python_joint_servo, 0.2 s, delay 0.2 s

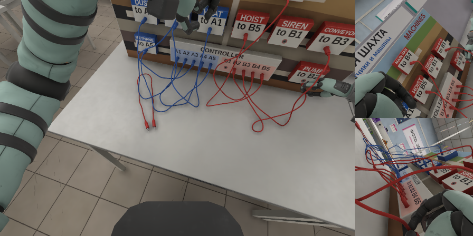R joints 85 88 -120 69 16 71 17, 552 -456 81, 50 33 -81, 35 77 53, 0, tips 14 32 91, 18 44 92, 6 38 52. L joints 88 27 -25 115 -163 117 173, 468 -46 354, 24 -21 -95, -60 74 -32, 6, tips 15 -25 90, 15 -53 92, 6 -36 62. Torso joints 180. Base. Head 0 46. Camera 178 -2 501, 52 0 -85, 0 -100 0
right.servo_j([1.489, 1.530, -2.088, 1.206, 0.274, 1.241, 0.294])
right.gripper.move(0.000)
right.move_thumb(0.014, 0.032, 0.091)
right.move_index(0.018, 0.044, 0.092)
right.move_middle(0.006, 0.038, 0.052)
left.servo_j([1.527, 0.469, -0.428, 2.001, -2.839, 2.040, 3.012])
left.gripper.move(0.006)
left.move_thumb(0.015, -0.025, 0.090)
left.move_index(0.015, -0.053, 0.092)
left.move_middle(0.006, -0.036, 0.062)
torso.move(0.180)
base.move(0.000, 0.000, 0.000)
head.move(-0.001, 0.810)

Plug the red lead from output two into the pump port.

right.servo_j([1.471, 1.510, -2.084, 1.156, 0.265, 1.278, 0.291])
right.move_thumb(0.016, 0.038, 0.088)
right.move_index(0.017, 0.038, 0.089)
left.servo_j([1.527, 0.469, -0.427, 2.001, -2.839, 2.040, 3.012])
left.gripper.move(0.007)
left.move_thumb(0.015, -0.025, 0.091)
head.move(0.001, 0.810)
